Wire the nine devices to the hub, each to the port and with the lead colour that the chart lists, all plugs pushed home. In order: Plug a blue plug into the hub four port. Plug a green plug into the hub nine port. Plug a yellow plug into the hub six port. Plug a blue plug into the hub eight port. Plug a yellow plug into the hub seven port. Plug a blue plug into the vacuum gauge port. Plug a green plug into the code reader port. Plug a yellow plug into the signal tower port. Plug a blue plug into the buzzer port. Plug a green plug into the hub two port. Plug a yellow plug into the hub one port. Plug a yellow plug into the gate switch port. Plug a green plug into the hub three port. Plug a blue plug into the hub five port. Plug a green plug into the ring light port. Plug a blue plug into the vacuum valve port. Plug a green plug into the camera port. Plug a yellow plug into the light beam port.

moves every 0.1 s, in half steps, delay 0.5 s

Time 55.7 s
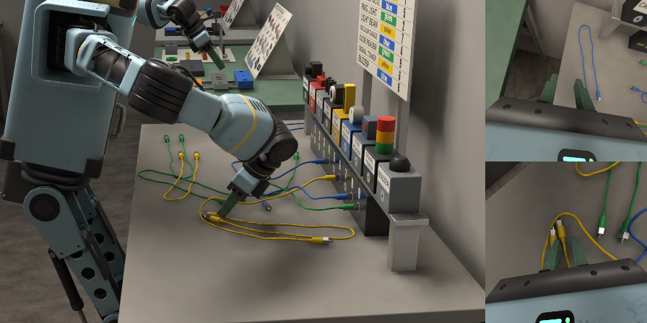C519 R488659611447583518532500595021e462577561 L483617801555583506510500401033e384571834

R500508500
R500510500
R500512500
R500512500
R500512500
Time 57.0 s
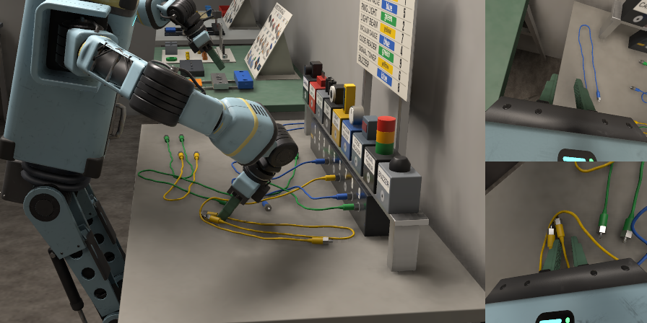C519 R488661611446583518532500595021e462578561 L483617801555583506510500401033e384571834

R485500496
R477500506
R475500510
R474500508
R483500504
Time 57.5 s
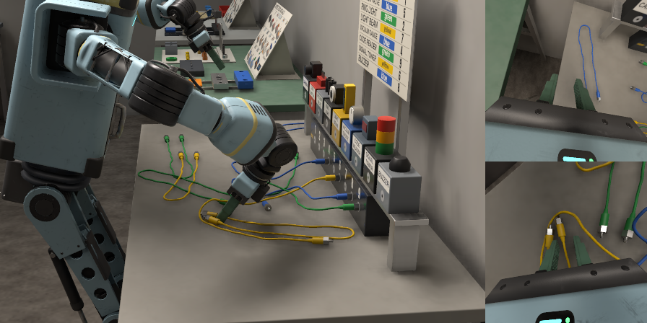C519 R487661611447583518532500595033e462578561 L483617801556583506510500401033e384571834

hold
hold
R501500502502498499467
hold
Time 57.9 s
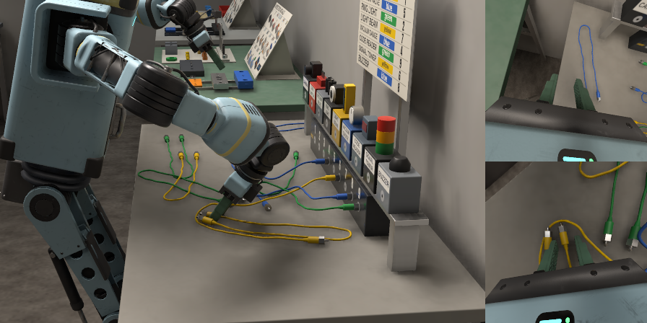C519 R483661612447583518532500595033e459578559 L483617801556583506510500401033e384571834

R500500500500500500500
hold
hold
hold
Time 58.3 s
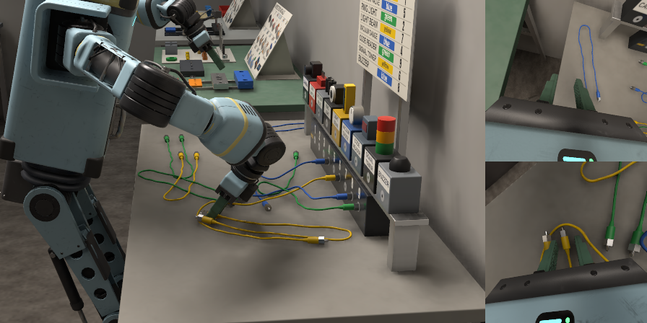C519 R481661612447583518532500595032e458578558 L483617801556583506510500401033e384571834

R523494492
R545482484
R549454484
R544432487500502500500
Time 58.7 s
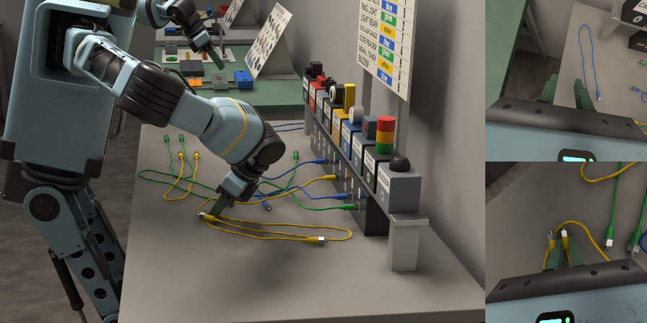C519 R481661612447583518532500595013e458578558 L483617801556583506510500401033e384571834

R531424496500512500500
R521430505500528500500e488472489
R525450515500550500500
R535472522500568500500
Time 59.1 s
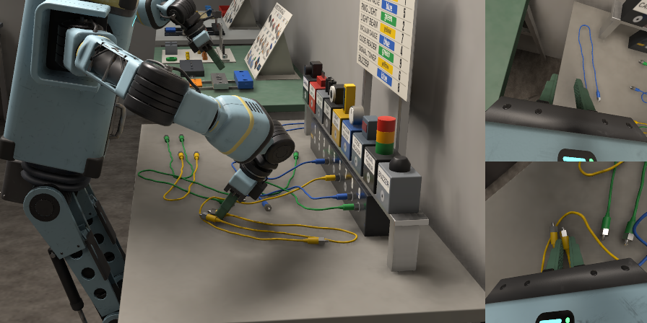C519 R488658610447583518532500595013e460577559 L483617801555583506510500401033e384571834

R540488524500578500500
R545496523502582499500
R545502523501584497500
R544502526501582497500
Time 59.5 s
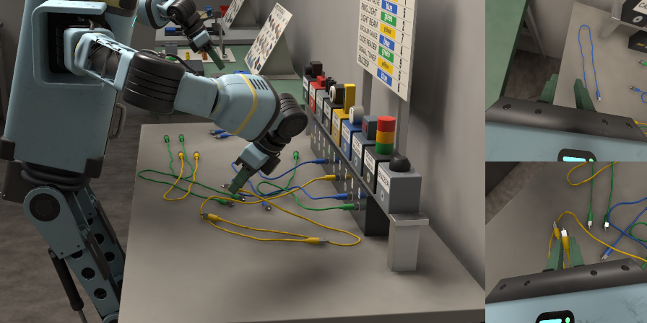C519 R495642610451584525546500589013e459572558 L483617801556583506510500401033e384571834

R544502526499582498500e474494486
R545502523500582500500e478490489
R541500521501576497500
R537500519501570497500
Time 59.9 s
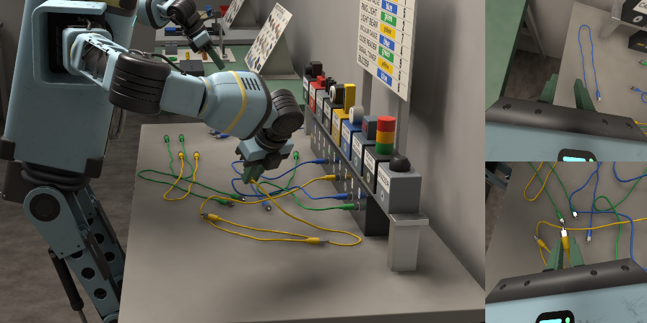C519 R502640614469583546584501555013e453571554 L483617801555583506510500401033e384570834

R534500518502564499500
R531500518500558500500
R530500516500554500500
R529500514500554500500
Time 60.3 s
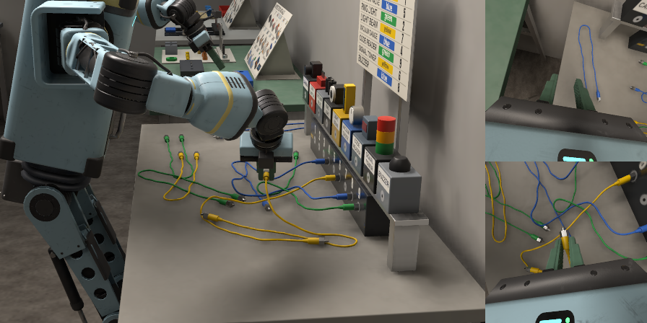C519 R512640620502584555600501495013e447571551 L483617801556583506510500401033e384570834

R529500514500556500500
R531500513499556498500e527522515
R539504515499560498500e536542524
R553514517500570500500e556554540
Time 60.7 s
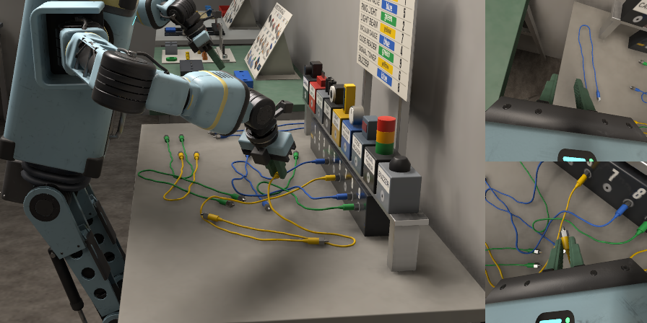C519 R520640624530584546583500445013e447570551 L483617801556583506510500401033e384571834

R568524519500570500500e571550555
R576540516500552500500e570542561
R577540513501530497500e555530557
R556538508500514500500
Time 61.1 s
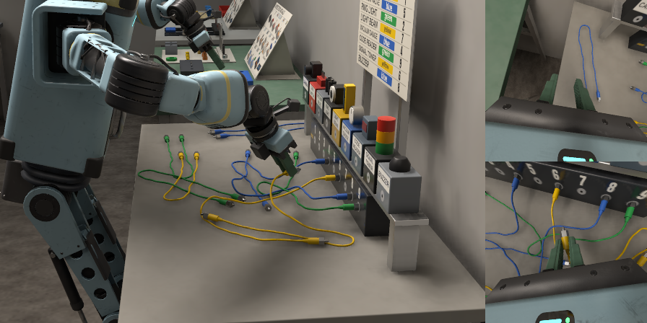C519 R527641627546584529554500416013e452572554 L483617801555583506510500401033e384571834

R536526503
hold
R504502499
hold
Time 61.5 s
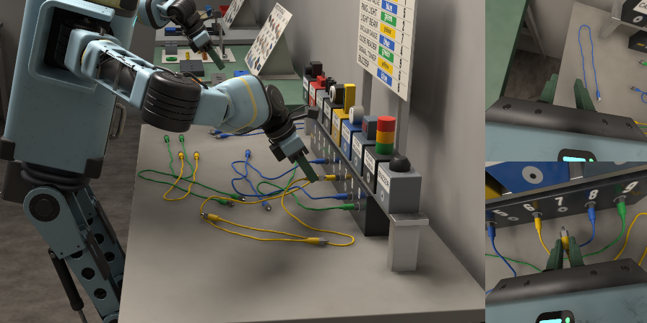C519 R542647631554584508514500401013e465582565 L483617801555583506510500401033e384571834

R500500500
R502500499
R505500497499498498500
R511498498
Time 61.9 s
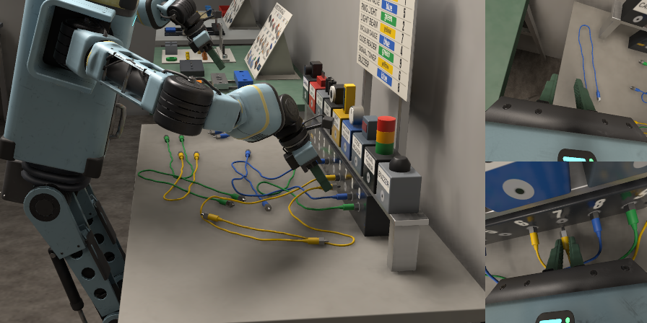C519 R548652632554584506510500401013e471586571 L483617801555583506510500401033e384571834

R513500498
R516500502
R516500502
R514498500
hold
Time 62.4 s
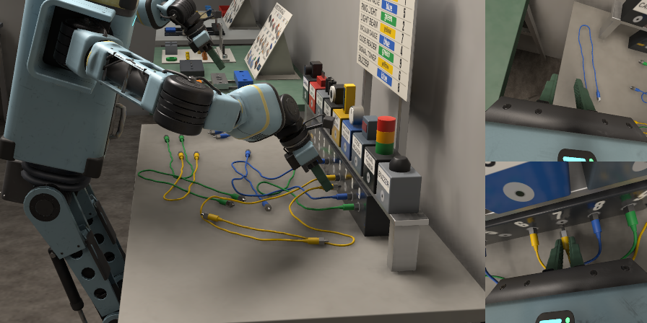C519 R549652632554584506511500401013e471586571 L483617801556583506510500401033e384571834

hold
R514498500
R520498501
R524498500
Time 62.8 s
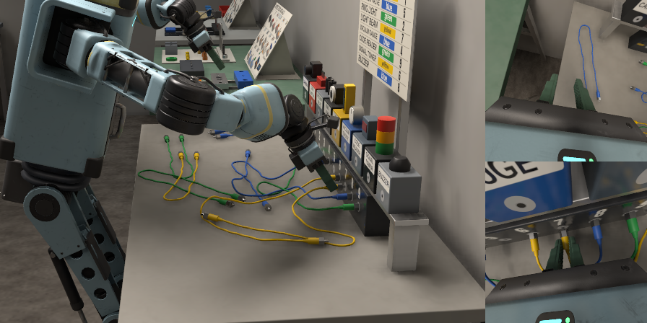C519 R551652632554584506511500401013e472586572 L483617801556583506510500401033e384571834

R524498500
R519498499
R517498500
R508498497
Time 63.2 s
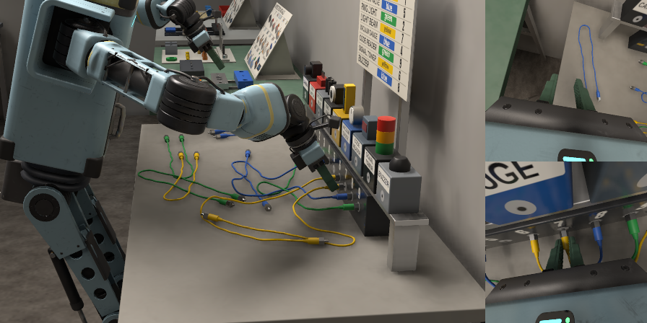C519 R552652632553584506511500401013e472586573 L483617801556583506510500401033e384571834

R498498497
R496498498
R496498498
hold
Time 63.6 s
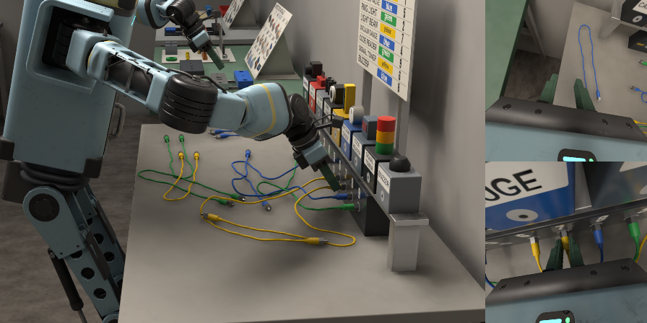C519 R553652632553585506511500401013e473586574 L482617801556583506510500401033e384571834

hold
R500500500
hold
hold
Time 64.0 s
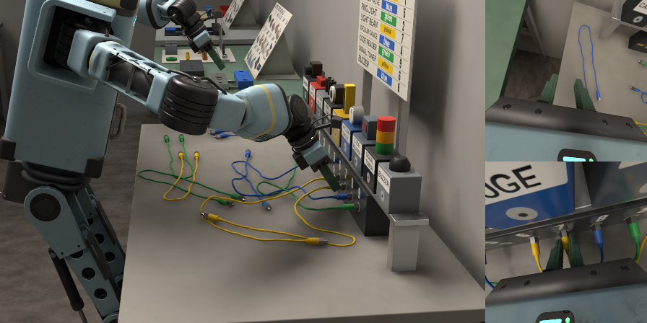C519 R553652632554584506511500401013e473586573 L483617801555583506510500401033e384571834

hold
R499500498500500500513
hold
hold
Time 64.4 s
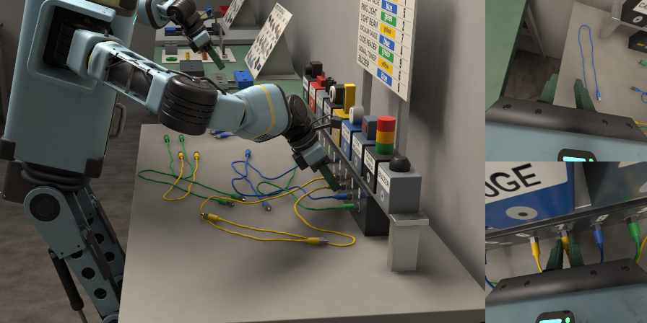C519 R553652632554584506511500401013e473586573 L483617801556583506510500401033e384571834

hold
R498498501500500500507
R487482499
R472464495
R455452494
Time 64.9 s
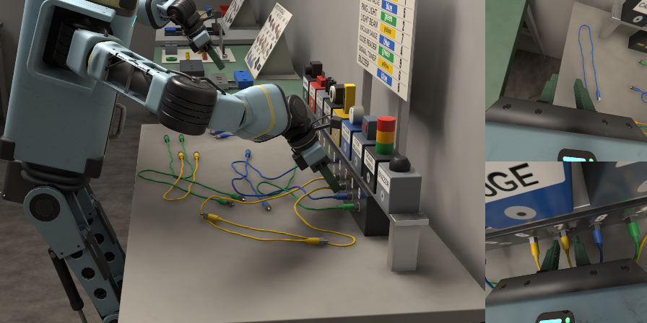C519 R553652632554584506511500401026e472586573 L483617801556583506510500401033e384571834

R441448494500502500500
R437462497500510500500
R438486498500520500500
R441502502500540500500e502506503
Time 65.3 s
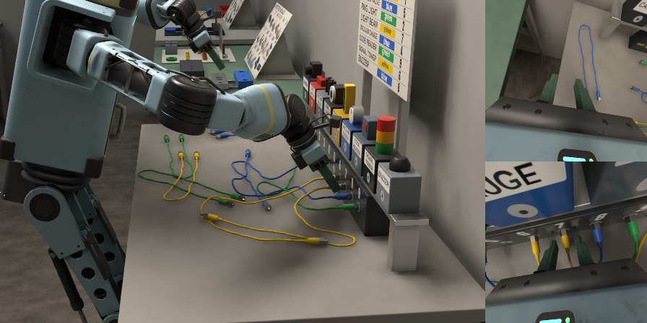C519 R552651632554584506511500401033e472586572 L483617801555583506510500401033e384571834

R441502506500562500500e524512525
R443502509500574500500e540522545
R449502510500580500500e545530556
R451504509499580498500e545528563
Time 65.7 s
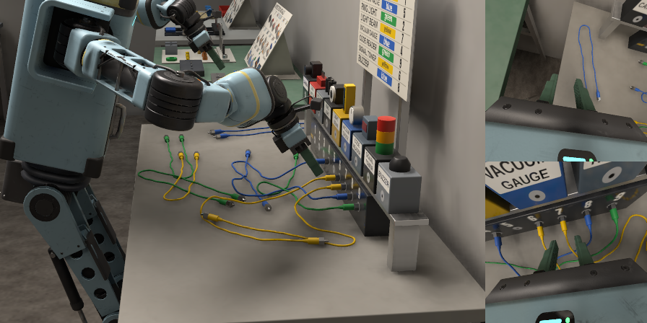C519 R540640631555584504508500400033e466582565 L483617801556583506510500401033e384571834

R449504510499582498500e549506566
R449510510500580500500e550482563
R453516510500578500500e546472558
R462532501497566499500e533478545
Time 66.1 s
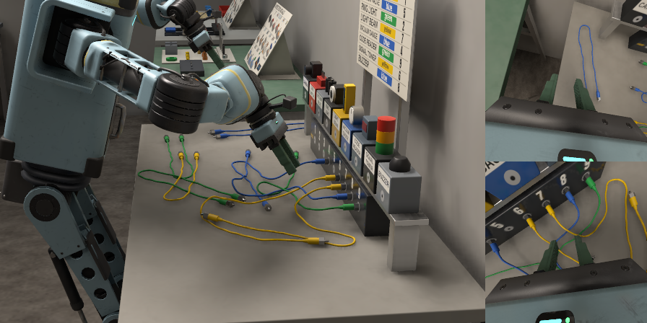C519 R527641631552584482468500405033e470585570 L483617801555583506510500401033e384570834

R472552495498550501500e516500530
R486554490500528500500e503516515
R496548491500510500500
R501528494
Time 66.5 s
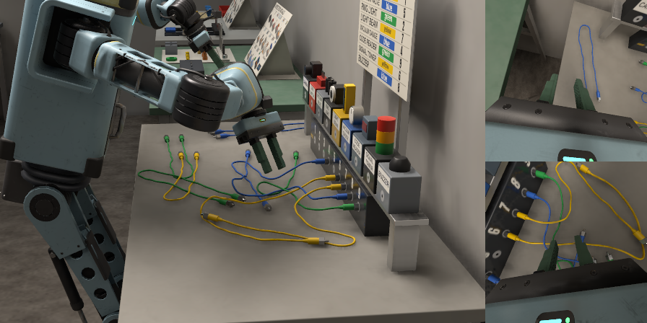C519 R516642633533583456420500440033e480586582 L483617801555583506510500401033e384570834

hold
hold
hold
hold
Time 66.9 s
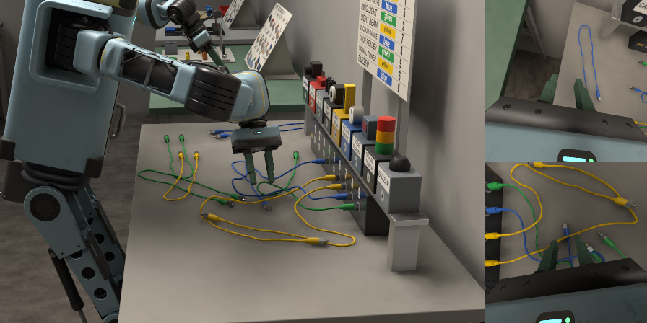C519 R510651633514583446403500475033e484586589 L483617801556583506510500401033e384570834

R499506513500502500500
R500512524500506500500
R500516522
R501518512500502500500
R499514503
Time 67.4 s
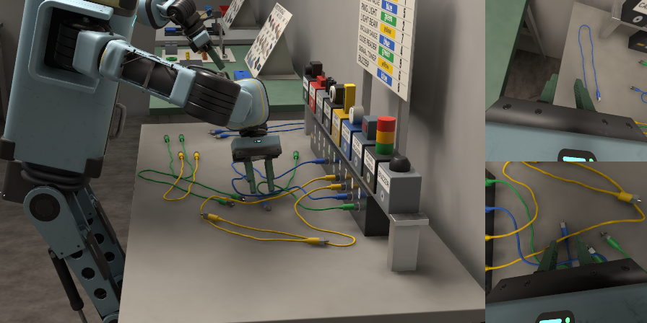C519 R510655632514583446403500475033e484587589 L483617801556583506510500401033e384571834

R500506500
hold
hold
hold
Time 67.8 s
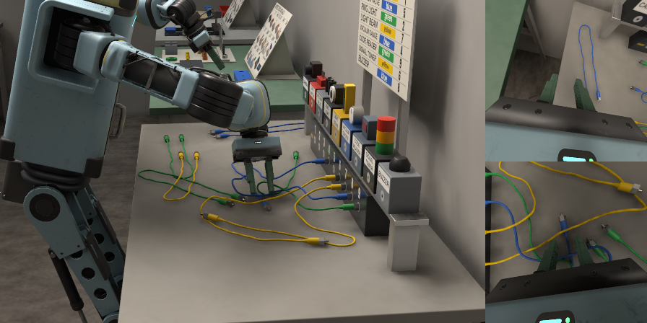C519 R510657635512583445402500478033e485589593 L483617801555583506510500401033e384571834

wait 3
R501502502
R501506502
R500510500
R500512500
R500512500
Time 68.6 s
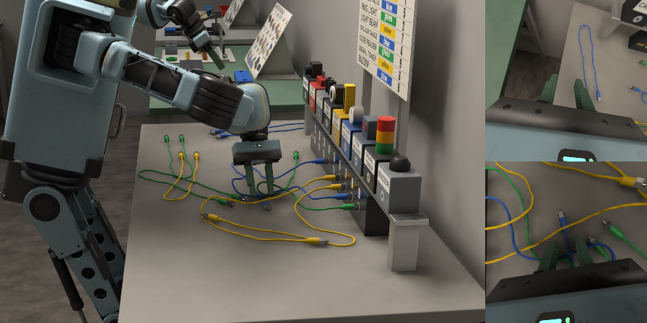C519 R510659636512583445402500478033e485590594 L483617801556583506510500401033e384571834

R500510500
R500500500
hold
hold
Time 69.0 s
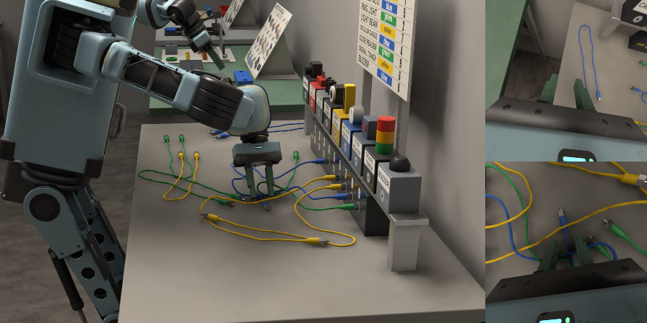C519 R510660636512583445402500478033e485591594 L483617801556583506510500401033e384571834

hold
hold
hold
hold
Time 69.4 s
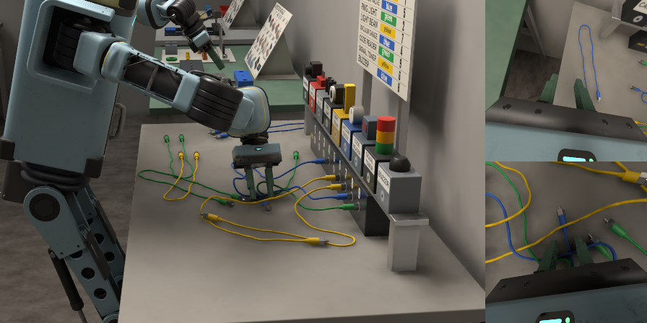C519 R510661636512583445402500478033e485592595 L483617801556583506510500401033e384571834

hold
R498500497
R501500487
R505500475
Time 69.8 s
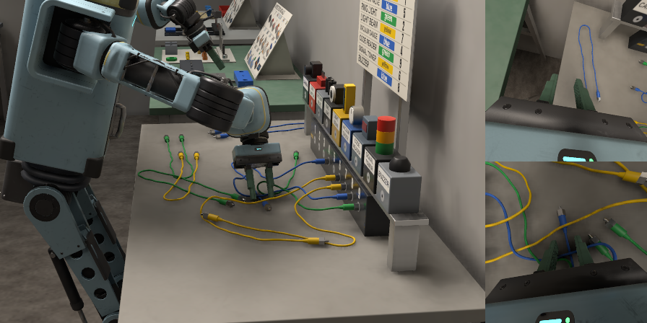C519 R510661636512583445402500478033e485592595 L483617801556583506510500401033e384571834

R506500469
R507500471
R505500472
R505500475
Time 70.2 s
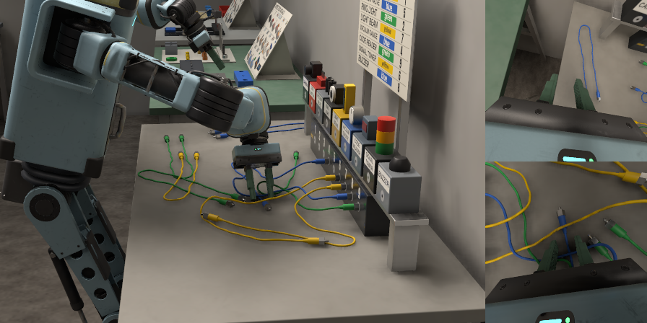C519 R510661636512583445402500478033e485592594 L483617801556583506510500401033e384571834

R503500483
hold
hold
R500500500500500500467
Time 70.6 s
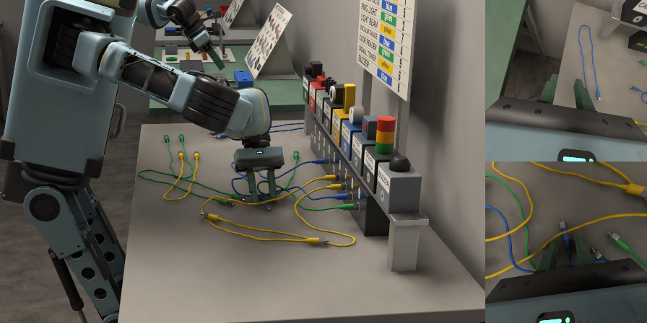C519 R511661630512583445402500478033e483590590 L483617801556583506510500401033e384571834

hold
hold
hold
hold
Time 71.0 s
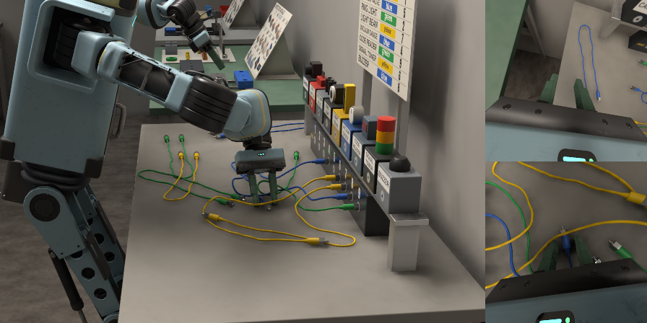C519 R512661627512583445402500478033e482590587 L483617801556583506510500401033e384571834

hold
R495492525
R491478547
R490444553e522478533
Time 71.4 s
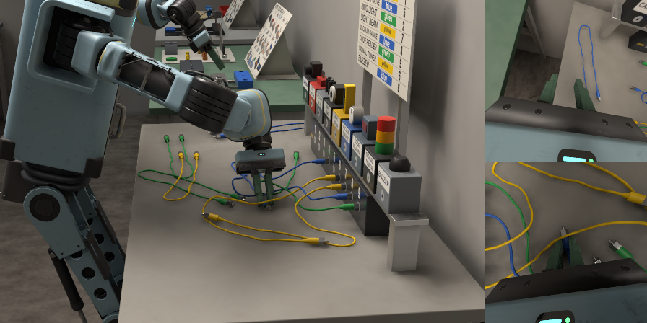C519 R512661627512583445402500478013e481590587 L483617801556583506510500401033e384571834

R493414546500498500500e527440525
R499398527501488502500e524404510
R509402506501472502500e512390492
R520422494501448502500e493410471
R529446493501428502500e477440452
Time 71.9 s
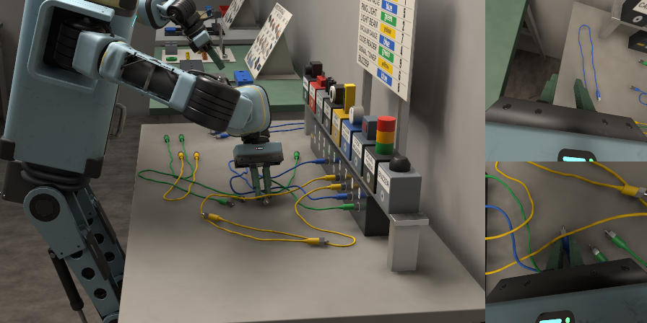C519 R510658633512583445402500478013e483590590 L483617801555583506510500401033e384571834

R532464493501418502500e468462442
R532476493501416502500e458478434
R534480494501416502500e448490427
R540482495499416503500
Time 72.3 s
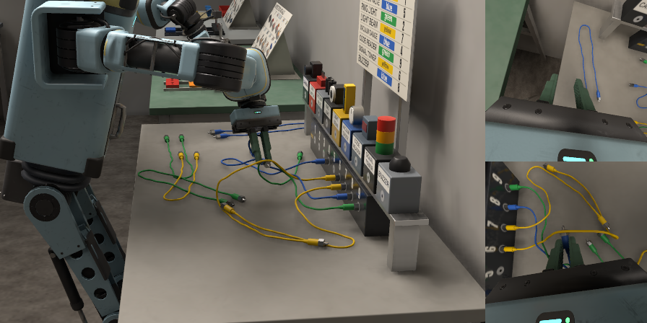C519 R512637638521583449407500463013e488572593 L483617801555583506510500401033e384571834

R558488497499416503500
R578492501499422503500
R593500502501446502500e492496491
R598508506501472502500e518498519
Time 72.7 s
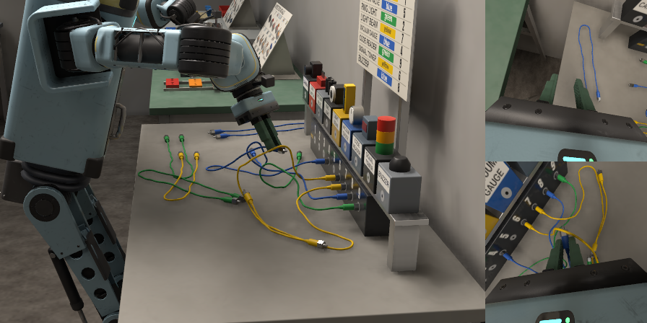C519 R518629636545584471446500416013e481562581 L483617801556583506510500401033e384571834

R582510507500488500500e526502528
R555508506
R526508502
R508500502
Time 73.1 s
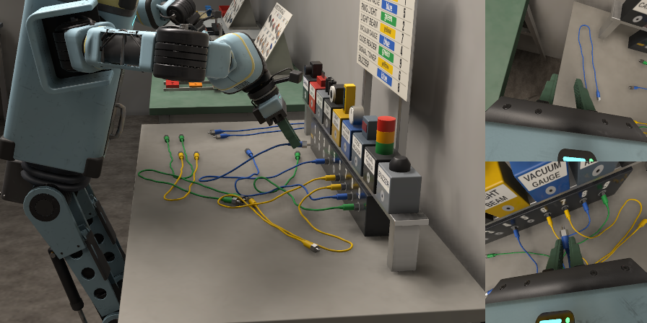C519 R532627636552585500502499400013e471561568 L483617801556583506510500401033e384570834

hold
hold
hold
hold
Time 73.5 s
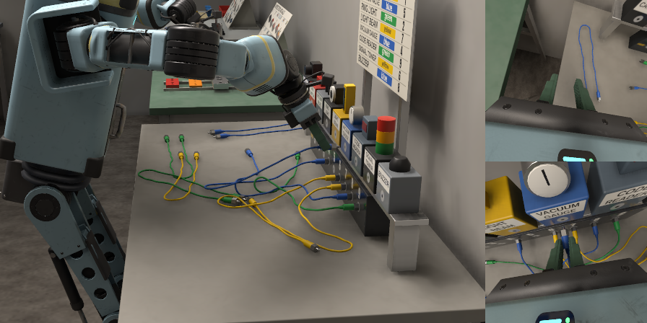C519 R548629637552585505510500401013e475562573 L483617801555583506510500401033e384570834

hold
R499502498
hold
hold
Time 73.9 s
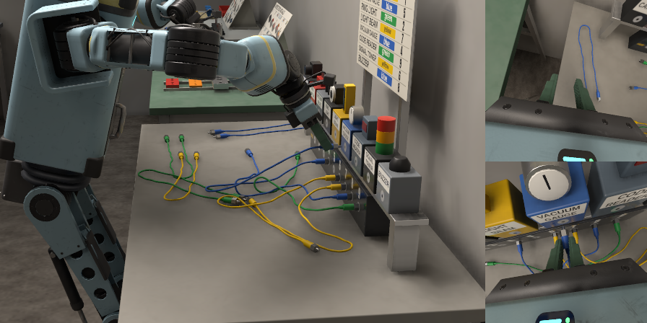C519 R548629637552585505510500400013e475562573 L483617801556583506510500401033e384570834

hold
hold
hold
R503498498500498500500
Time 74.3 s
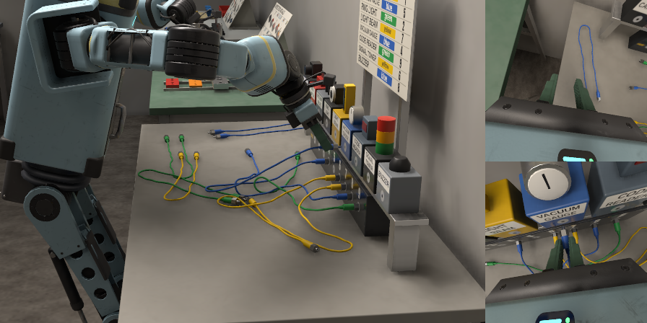C519 R548629637552585505510500400013e475562573 L483617801556583506510500401033e384570834

R508498497
R511498498
R513500501
R514500503
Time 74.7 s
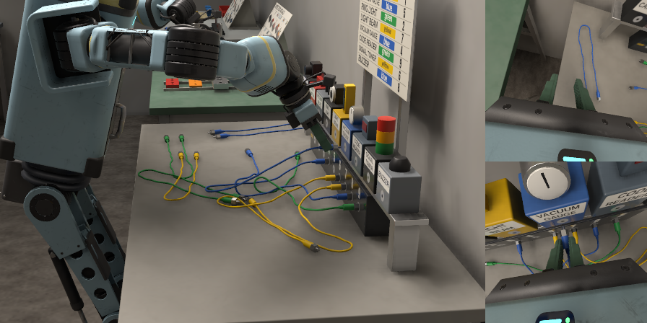C519 R548629637552585505510500400013e475562573 L483617801556583506510500401033e384570834

R514498503
hold
hold
R507498500
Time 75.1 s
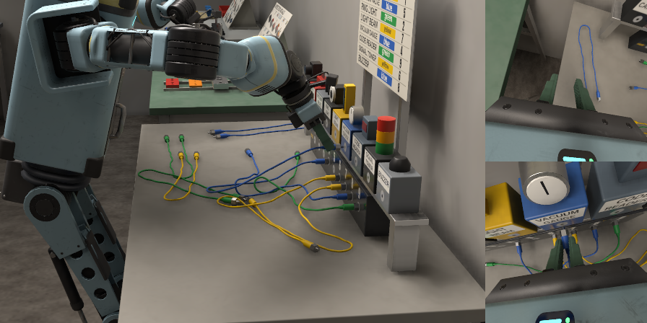C519 R550629637552585505511500401013e476562574 L483617801556583506510500401033e384570834

hold
hold
R513498501
R520498501
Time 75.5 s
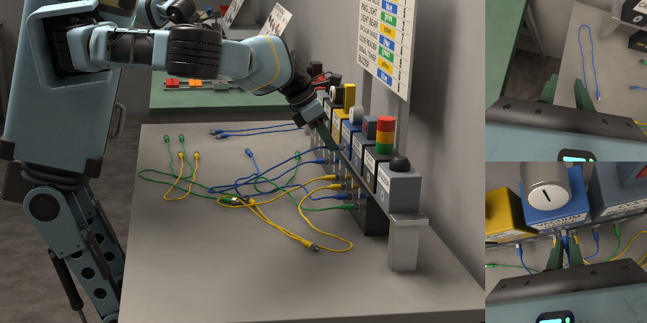C519 R551629637551586505511500401013e477562575 L483617801556583506510500401033e384570834

R523498501
R526498502
R520498501
hold
R507498500
R497498499501500494500
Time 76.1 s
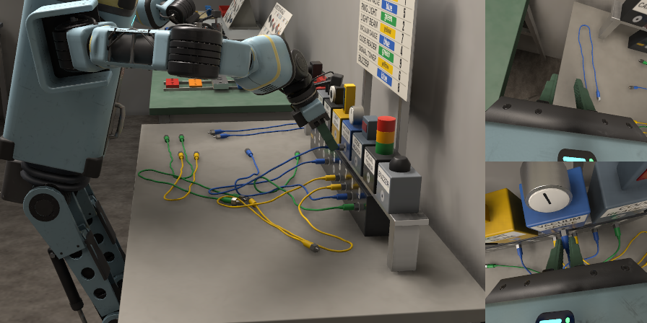C519 R552629637551586505511500401013e477562575 L482617801556583506510500401033e384570834

R494498499
hold
hold
hold
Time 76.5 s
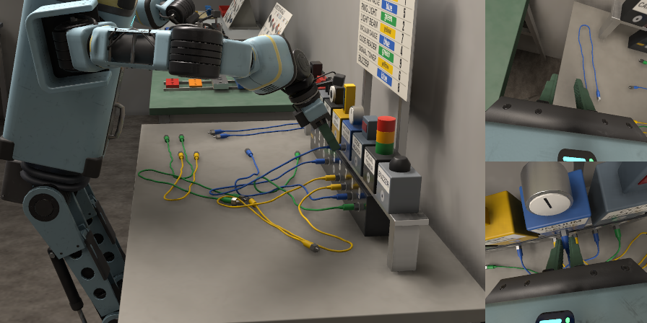C519 R552629637550586505511500401013e478562576 L482617801556583506510500401033e384570834

R500500500
hold
hold
R497500499
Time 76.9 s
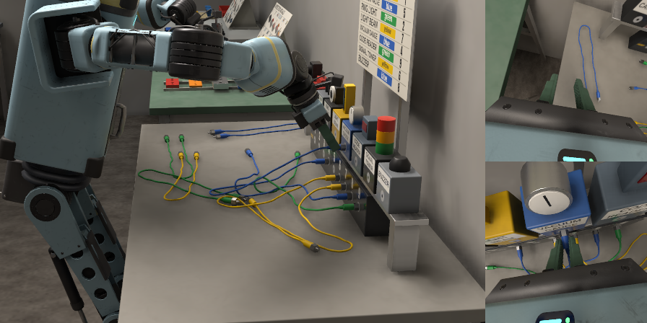C519 R552629637552585506511500401013e477563575 L483617801555583506510500401033e384570834

R497500499500500500513
hold
hold
hold
R500498500500500500507
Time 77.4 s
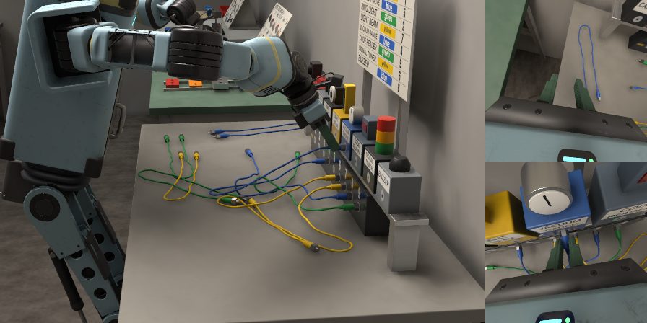C519 R552629637552585506511500401013e477563575 L483617801556583506510500401033e384570834

R489482498
R472462497
R456450496
R443450495
